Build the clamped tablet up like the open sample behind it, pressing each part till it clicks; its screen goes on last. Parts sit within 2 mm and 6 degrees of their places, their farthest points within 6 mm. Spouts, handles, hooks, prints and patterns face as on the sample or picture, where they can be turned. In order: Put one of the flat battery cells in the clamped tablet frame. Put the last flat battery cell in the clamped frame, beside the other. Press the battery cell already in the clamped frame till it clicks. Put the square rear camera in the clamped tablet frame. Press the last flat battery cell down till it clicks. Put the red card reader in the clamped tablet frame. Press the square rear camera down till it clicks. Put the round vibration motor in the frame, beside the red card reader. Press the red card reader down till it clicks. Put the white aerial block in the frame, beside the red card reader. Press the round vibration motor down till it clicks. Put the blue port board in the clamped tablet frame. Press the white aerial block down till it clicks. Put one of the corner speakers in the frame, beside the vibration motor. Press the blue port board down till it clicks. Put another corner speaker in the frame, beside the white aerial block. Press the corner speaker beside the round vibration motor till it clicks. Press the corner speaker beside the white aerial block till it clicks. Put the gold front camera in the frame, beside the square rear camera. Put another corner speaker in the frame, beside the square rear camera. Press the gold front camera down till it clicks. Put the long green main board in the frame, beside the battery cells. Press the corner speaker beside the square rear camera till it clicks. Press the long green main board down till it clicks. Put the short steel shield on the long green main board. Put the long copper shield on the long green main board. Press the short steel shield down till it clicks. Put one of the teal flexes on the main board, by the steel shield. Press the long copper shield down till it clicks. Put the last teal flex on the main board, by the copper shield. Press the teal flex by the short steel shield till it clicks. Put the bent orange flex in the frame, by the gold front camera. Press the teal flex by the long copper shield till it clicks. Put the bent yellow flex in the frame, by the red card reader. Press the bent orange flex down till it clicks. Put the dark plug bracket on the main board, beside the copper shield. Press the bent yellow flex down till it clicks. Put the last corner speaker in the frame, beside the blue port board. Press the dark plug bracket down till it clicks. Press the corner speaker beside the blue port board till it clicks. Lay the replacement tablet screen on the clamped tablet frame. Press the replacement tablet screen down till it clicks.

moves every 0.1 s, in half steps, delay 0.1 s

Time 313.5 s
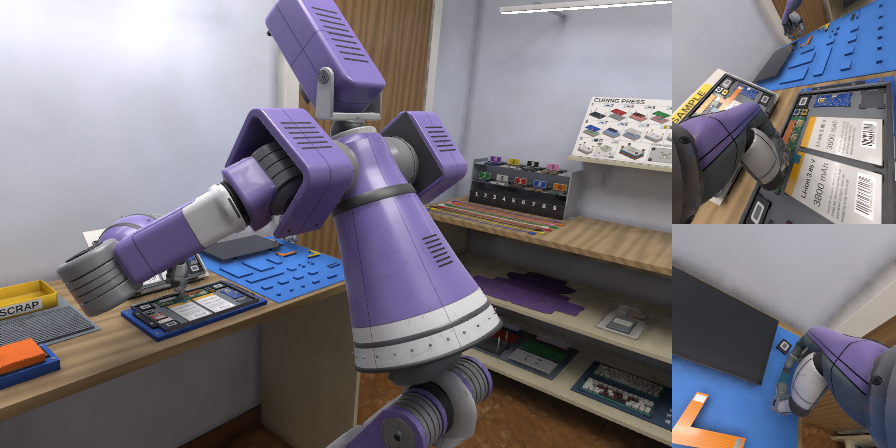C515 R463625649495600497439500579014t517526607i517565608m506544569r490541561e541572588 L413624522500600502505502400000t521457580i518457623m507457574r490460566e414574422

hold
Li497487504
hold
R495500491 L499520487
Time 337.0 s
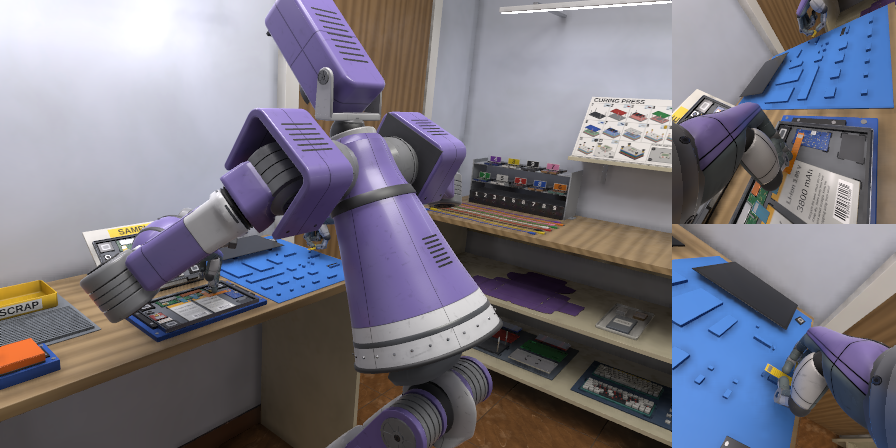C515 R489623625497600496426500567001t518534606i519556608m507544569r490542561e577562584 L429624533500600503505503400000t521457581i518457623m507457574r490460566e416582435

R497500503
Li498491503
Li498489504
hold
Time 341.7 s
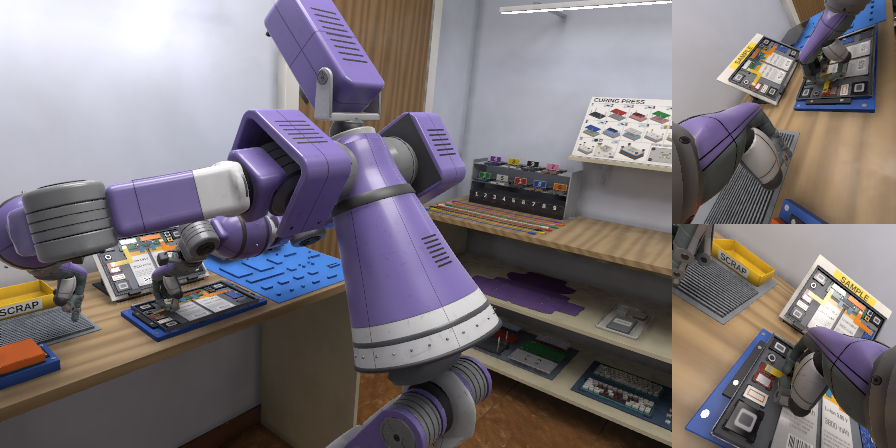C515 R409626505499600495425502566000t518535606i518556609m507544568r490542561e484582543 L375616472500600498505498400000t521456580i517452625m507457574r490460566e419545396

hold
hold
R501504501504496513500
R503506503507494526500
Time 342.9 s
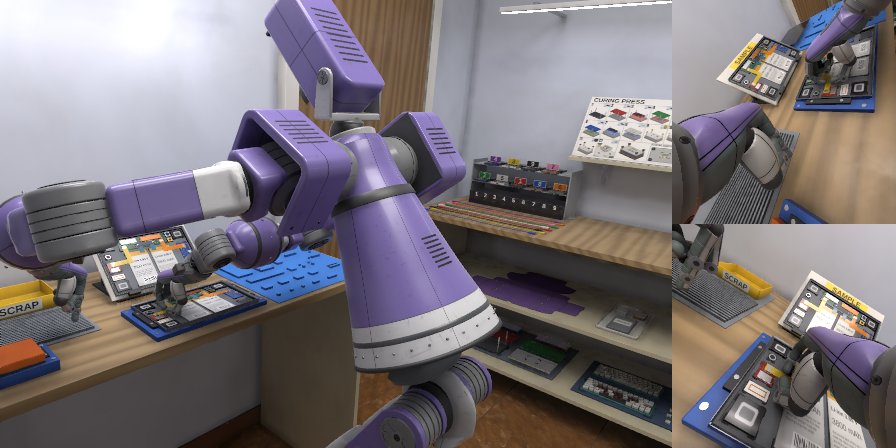C515 R410628505482598499423487562001t518534606i519556609m507544568r490542561e488585547 L375616472500600498505498400000t521456580i517452625m507457574r490460566e419545396

R500500500t500497500i500503500
Rt500497500i499505500
R500498500501500501500t500499500i499505500m500500502r500499502
Rt499501501m500500504r500499504
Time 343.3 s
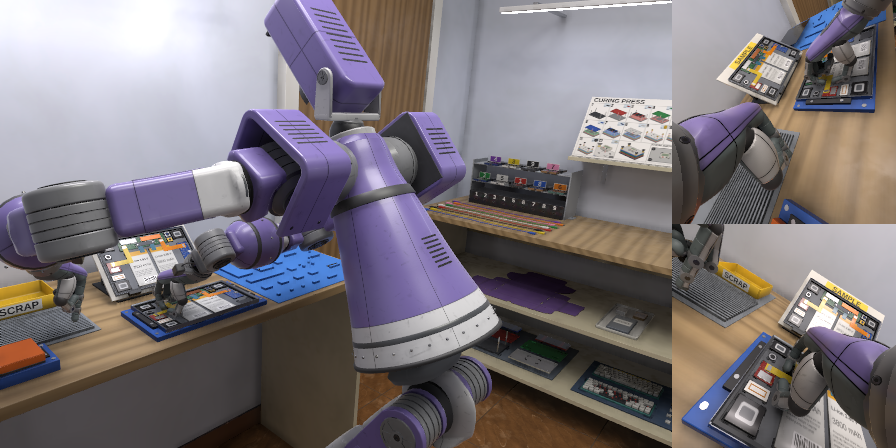C515 R410628505482598499423487562007t518530606i518560608m507544568r490541561e488585547 L375616472500600498505498400000t521456580i517452625m507457574r490460566e419545396

Ri500501500m499499505r500499504
hold
Rr500500502
Rm500500501
R500498500 L501500501
R501482501 L512500511
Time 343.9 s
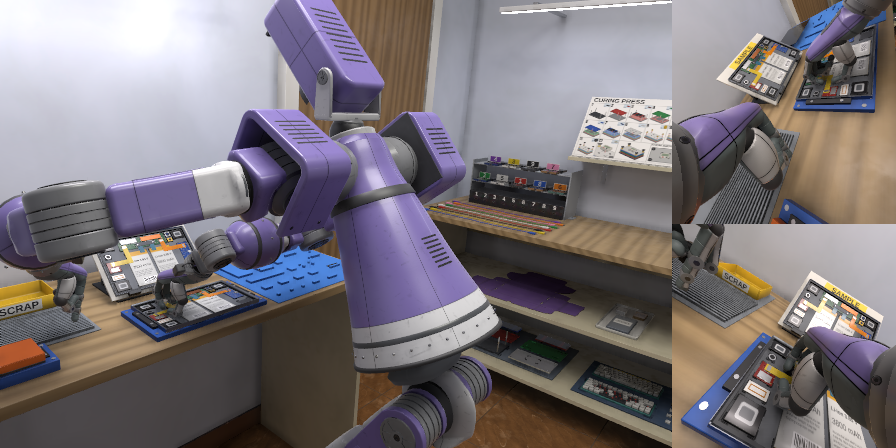C515 R410628505482598499423486562006t517532607i518562608m506543573r490540566e488585547 L375616472500600498505498400000t521456580i517452625m507457574r490460566e419545396

R507464507499496499500t500497499i499502499e497484521 L526502525
R524456530499484499500t500492501i499508500e515478556 L544502544
R547460555500474497500t499487500i498513499e542480589 L559502560503500500500
R564478574500468497500t498485503i498514501e571482606 L570502569
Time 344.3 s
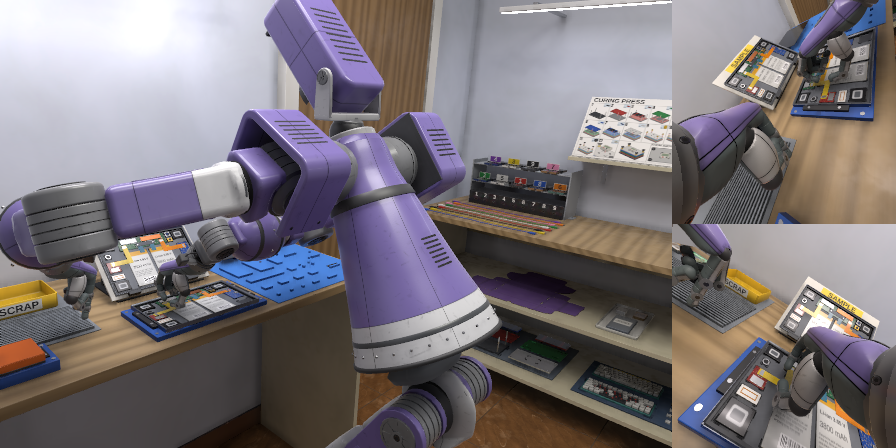C515 R411622507482598498420487559010t517529607i518565608m506543574r490540566e489582552 L379616476500600498505498400000t521456580i517452625m507457574r490460566e419545397

R572494580499466496500t498490501e588480607 L574504571
R575502583499466496500e601474603 L575504572
R575504586499466496500e609468595 L575504572
R572504583499466496500e612460583 L569502568503498500500
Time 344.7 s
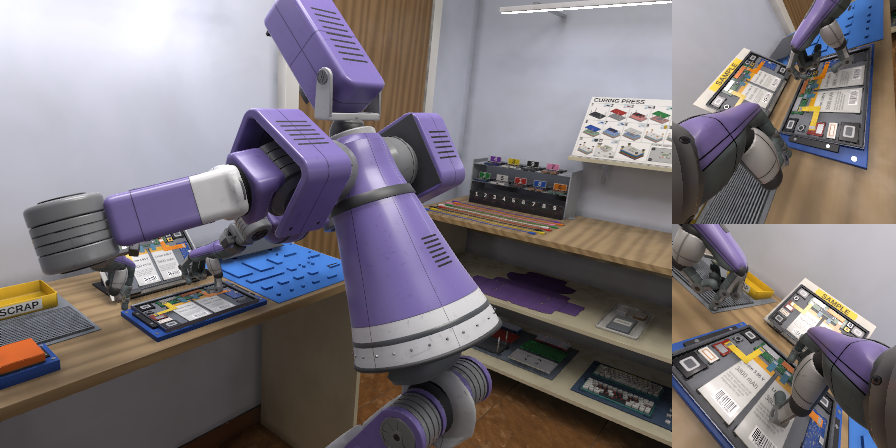C515 R426619523485599495409488539031t515515608i516579609m506543574r490540566e506578574 L394617491500600499505499400000t521456580i517452625m507457574r490460566e417551400

R575506583499466496500e615452571 L563502562
R575506583499466496500e614444559 L548502548
R573504585499468496500e612438547 L534500534
R573504585502466496500e606434537 L518500517
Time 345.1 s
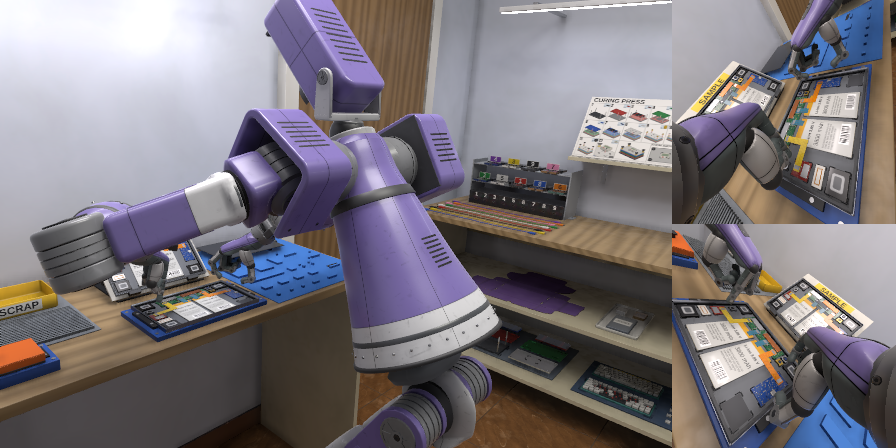C515 R441620540489599491402491516031t515514608i516579609m506543574r490540566e529569589 L407617504500600500506500400000t521456580i517452625m507457574r490460566e415559406

R575506583502466496500e596432527
R573504582502466496500 L500500500e497494500
R573502585500466497500
R572504583500466497500
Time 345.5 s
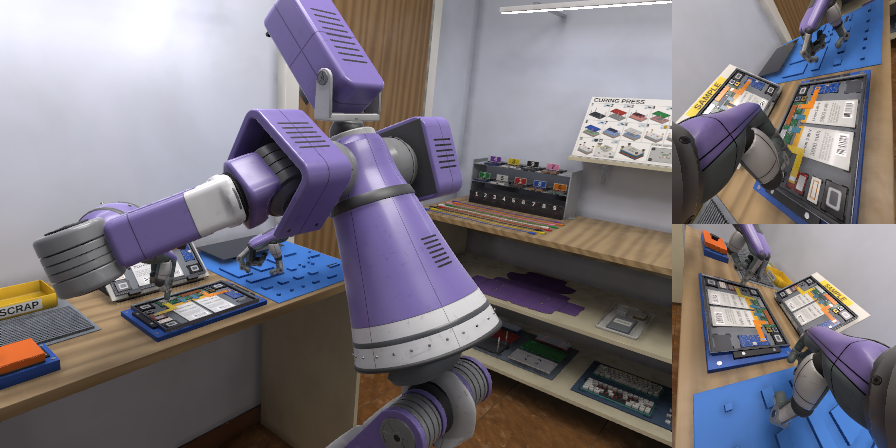C515 R457621557494599490401493492031t515514608i516579609m506543574r490540566e549555595 L409617506500600500506500400000t521456580i517452625m507457574r490460566e415561408

R573506588502466496500
R573504585502466496500
R573504582502466496500
R571504579500464497500
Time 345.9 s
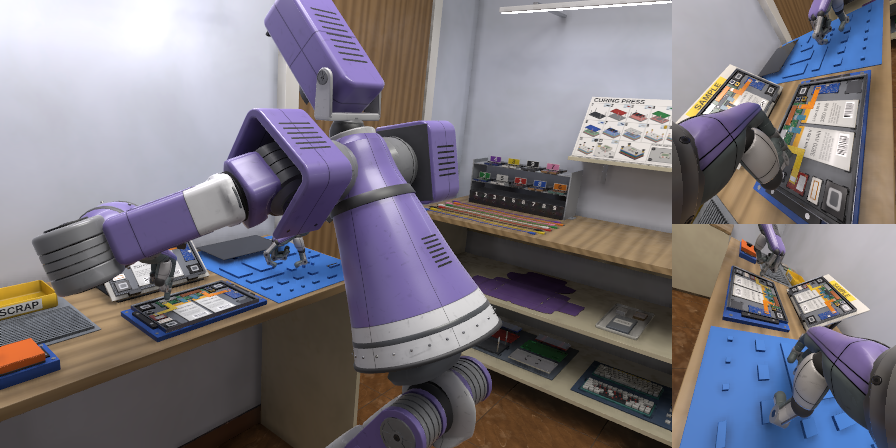C515 R472622575499600491405496469031t515514608i516579609m506543574r490540566e563546594 L409617506500600500506500400000t521456580i517452625m507457574r490460566e415560408

R574504579500464497500
R575504581503464497500
R573504582503464497500
R569504577503466497500e500496500
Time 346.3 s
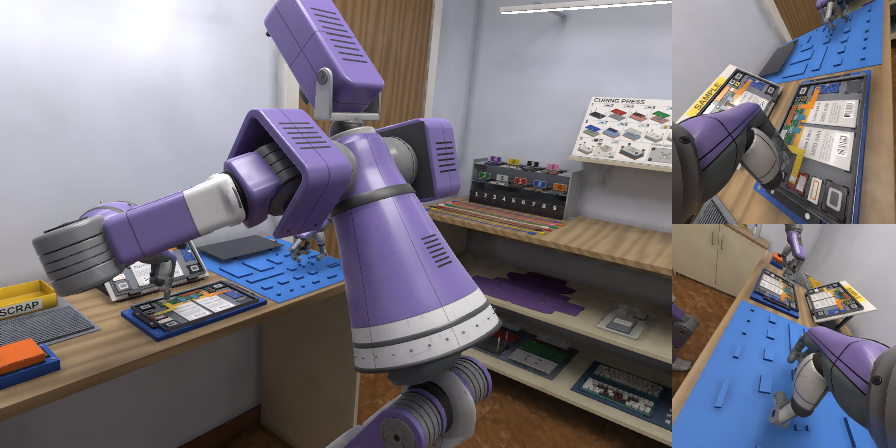C515 R487623592502600492415497447031t515514608i516579609m506543574r490540566e569547592 L409617506500600500506500400000t521456580i517452625m507457574r490460566e415560408

R564504572503470497500
R552502558503476497500
R535502539501482499500
R517502519501490499500
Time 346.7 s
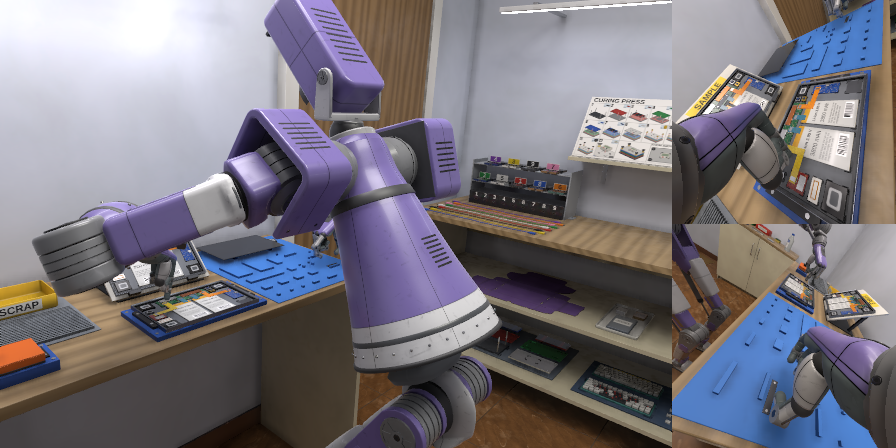C515 R500623606505600494428499431031t515514608i516579609m506543574r490540566e569547592 L409617506500600500506500400000t521456580i517452625m507457574r490460566e415560408

hold
hold
hold
R500510500
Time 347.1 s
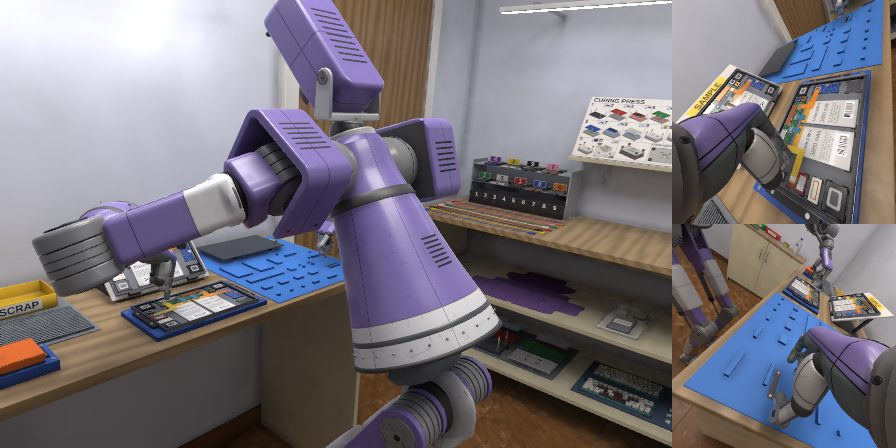C515 R503623609505600494431500427031t515514608i516579609m506543574r490540566e568547592 L409617506500600500506500400000t521456580i517452625m507457574r490460566e415560408

R500520500
R500530500
R500532500501498499500
R501530499
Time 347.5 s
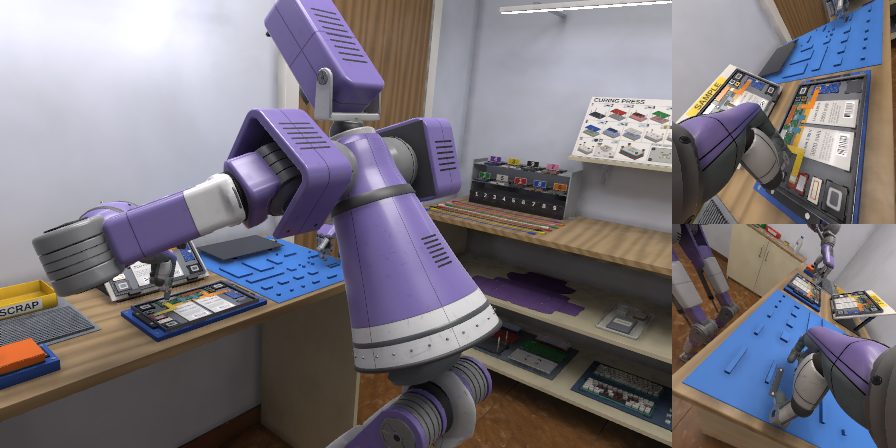C515 R503626609506600495431500428031t515514608i516579609m506543574r490540566e567549592 L409617506500600500506500400000t521456580i517452625m507457574r490460566e415560408

R501520499
R501510499
hold
hold
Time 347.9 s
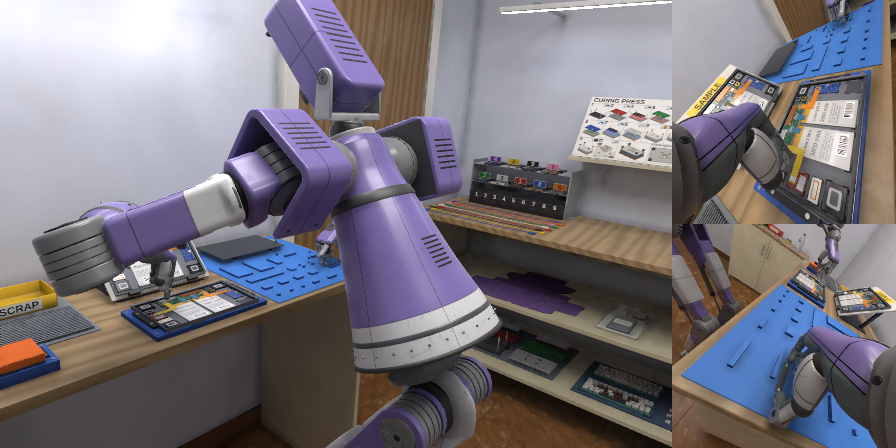C515 R503631609506600495432501427031t515514608i516579609m506543574r490540566e566550592 L409617506500600500506500400000t521456580i517452625m507457574r490460566e415560408

R500506500t500502500i500499500
Rt501504500i501496499m500500499r500500499
Rt501507500i501494499m500500497r500500497
R499506499
Rt500501499i499501500m500500502r500500501
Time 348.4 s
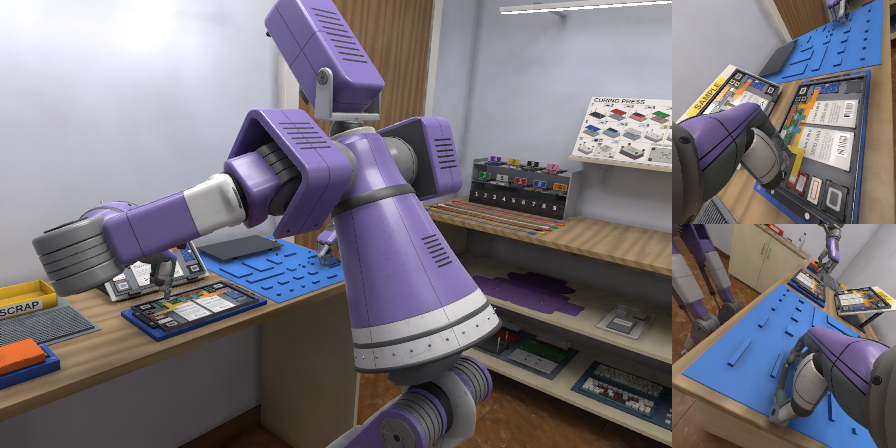C515 R503631609506600496432501427028t516516607i516575608m506543572r490540564e566550592 L409617506500600500506500400000t521456580i517452625m507457574r490460566e415560408

Ri499502500
hold
Rt500501499
Ri499502500
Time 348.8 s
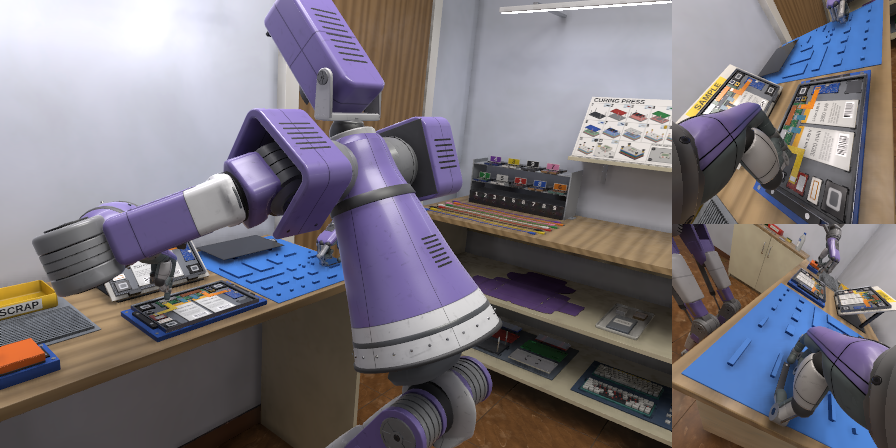C515 R503631609506600496432501427028t516516607i516576607m506543575r490540566e566550592 L409617506500600500506500400000t521456580i517452625m507457574r490460566e415560408

R500500500500500500500
hold
hold
Rt500499500
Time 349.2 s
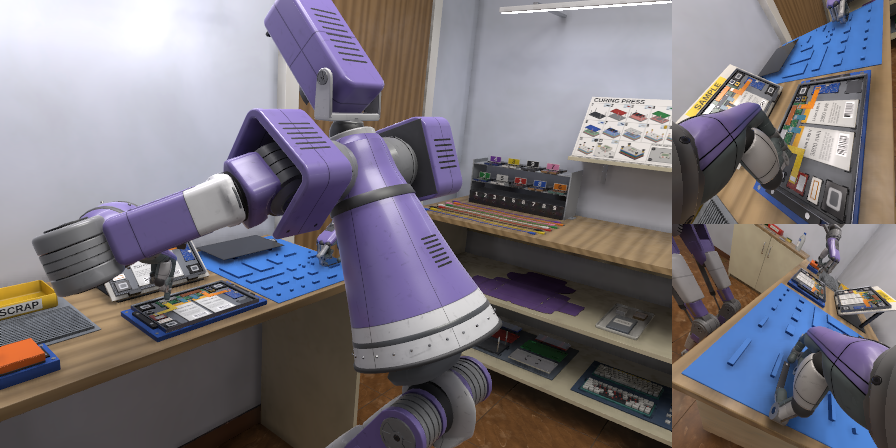C515 R503631609506600496432501427028t516517606i516577607m506543575r490540566e566550592 L409617506500600500506500400000t521456580i517452625m507457574r490460566e415560408

hold
Rt500504500i500497501 L500504500
R500502497t501505500i501496501 L501514499
R500502497497500500500t500503500i500498500 L501524499
Rt500501499m500500499r500500499 L501526499500502500500
Rm500500497r500500498 L500522500
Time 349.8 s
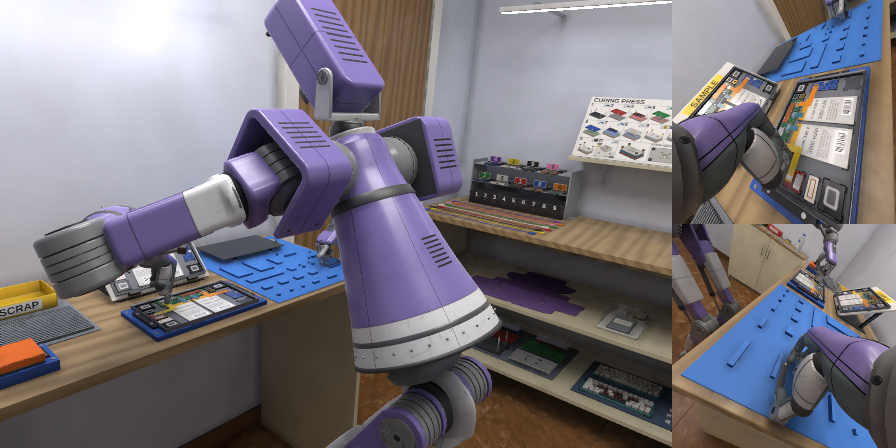C515 R503631609506600494432500427027t516518607i516577608m506543575r490540566e566550592 L409620506500600500506500400000t521456580i517452625m507457574r490460566e415561408

L500518500
R500498500m500500497r500500498 L500514500
R500494500 L500514500
R500488500 L501520499
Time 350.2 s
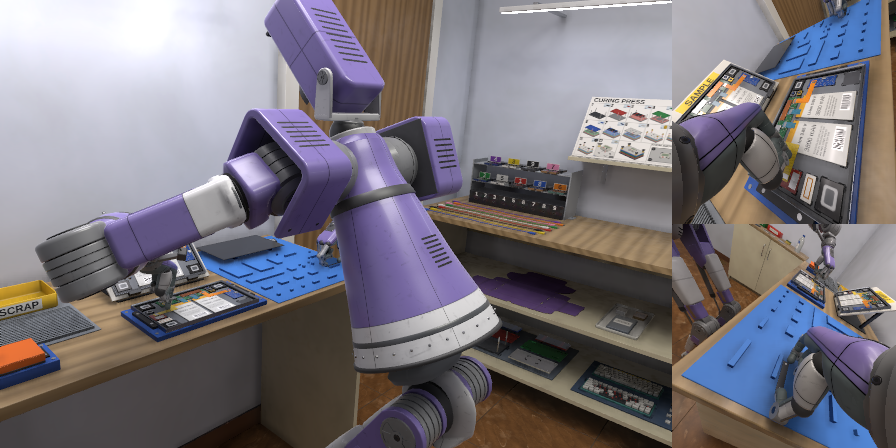C515 R503631609506600494432500427027t516518606i516577608m506543571r490540563e565551592 L409623506500600501505501400000t521456580i517453624m507457574r490460566e415563408

R500480500 L502524496i500498501
R499476501 L503528495
R497478500 L502530493
R497484500 L502532493
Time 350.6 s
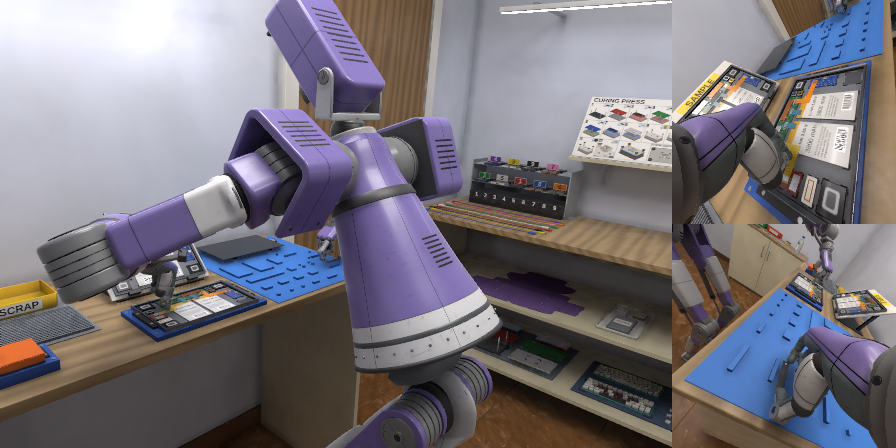C515 R503627609506600495432500427027t516518606i516577608m506543571r490540563e567549592 L409623507499600502505502400000t521456580i518456623m507457574r490460566e415563409

hold
Li499495502
hold
Li498493502
Li498492503
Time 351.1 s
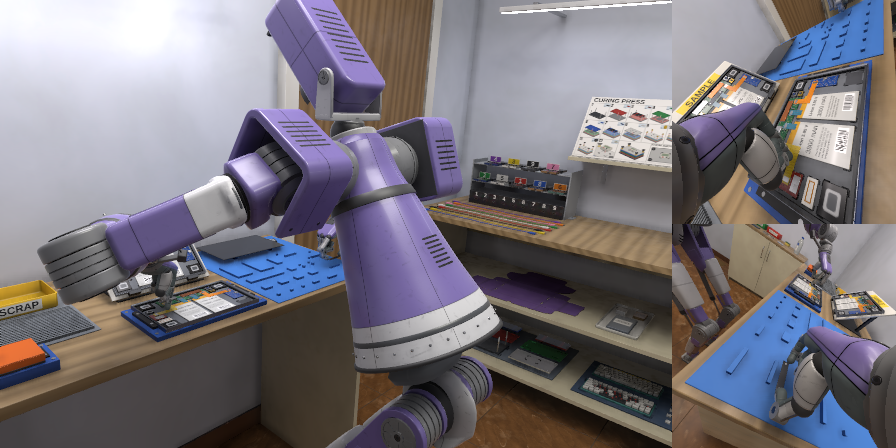C515 R503626609506600494432500427027t516518606i516577608m506543571r490540563e567549592 L409624507500600502505502400000t521456580i518458623m507457574r490460566e415564409

R497498500 Li498490503
hold
R496498501
Li498490504
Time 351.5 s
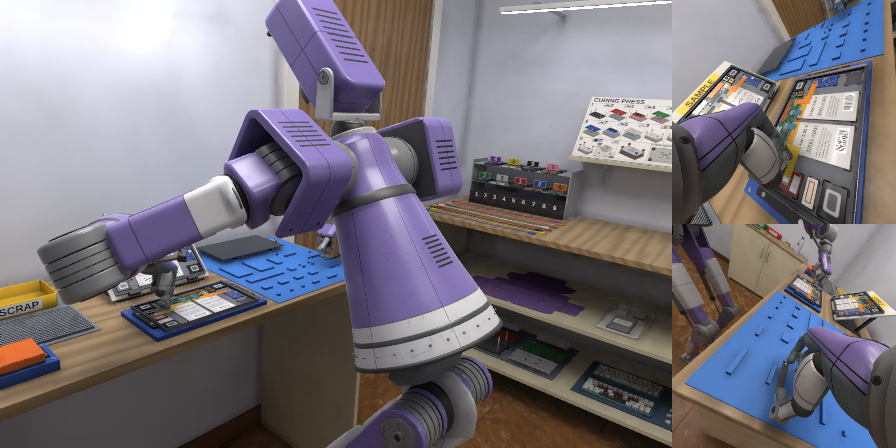C515 R503625609506600494432500427027t516518606i516577608m506543571r490540563e567549592 L409623507500600502505502400000t521456580i518457622m507457574r490460566e415564409

Li498489504
R497500500
L503530489
R488500489 L503514489
R474500477 L502492490
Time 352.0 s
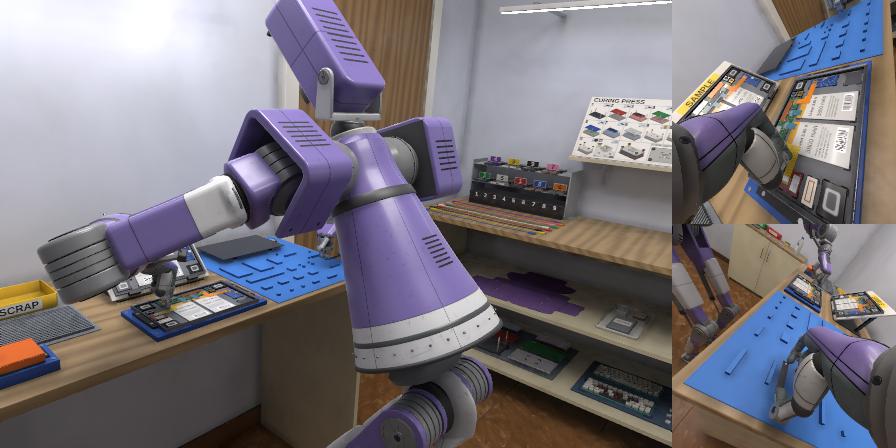C515 R503625609506600494432500427027t516518606i516577608m506543571r490540563e567549592 L409623507500600502505502400000t521456580i518456623m507457574r490460566e415563409

R457498461 L485468484i498491503
R441496446 L462448475i499493502
R427494434e474498507 L441454461i501504499
R419496425500502500500e463500509 L428472452i501507498
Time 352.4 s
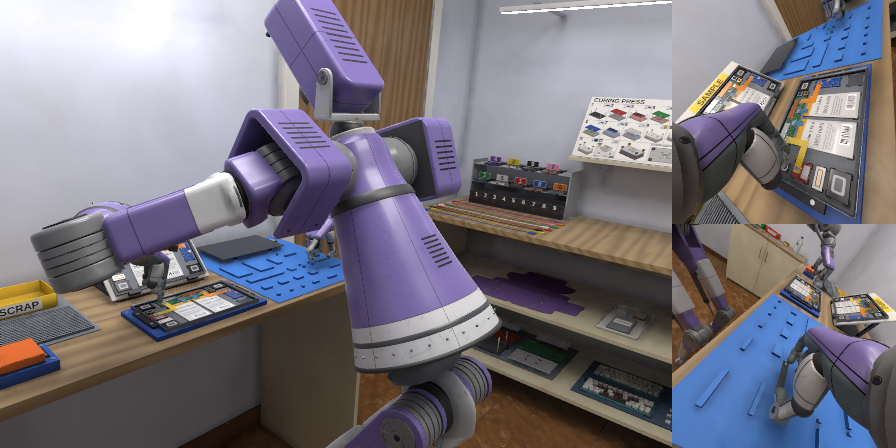C515 R493625600506600495432500427027t516518606i516577608m506543571r490540563e565549593 L405616502500600500505500400000t521456580i516445627m507457574r490460566e415559406

R416496422e456502510 L424484448
R415496420e447504510 L426486451
R418496423 L444490462
R418496423499502501500 L458492471
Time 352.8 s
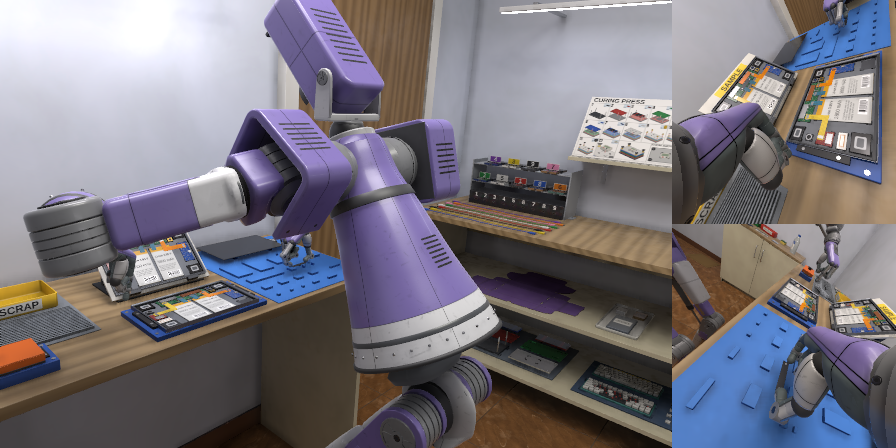C515 R476624584507600495431501428027t516518606i516577608m506543571r490540563e556550595 L390613492500600500505500400000t521456580i517452625m507457574r490460566e416551401

R416498422 L477496483
R418496423e425506500 L489500494
R415494420e419502497
R415496420e415500493 L500502500
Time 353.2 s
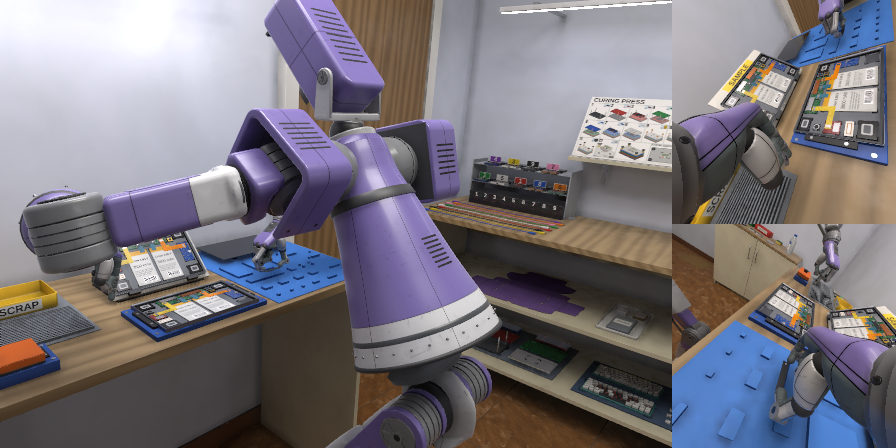C515 R461623570507600494430500428027t516518606i516577608m506543571r490540563e542551596 L385612489500600500505500400000t521456580i517452625m507457574r490460566e417550400

R418498423500502500500e413502487
R416496422e410502481
R418494423e414502475
R416496422e410502468
